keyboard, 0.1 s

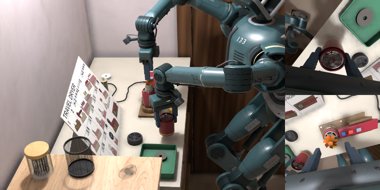R -34 891 1581, 1 100 1, 18 -1 98, 62. L 22 996 1387, 0 100 1, -93 0 -36, 58. Base. Camera 1077, -4 53 85, 100 7 0

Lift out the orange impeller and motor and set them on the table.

R> a1 f1 x36 L> x10
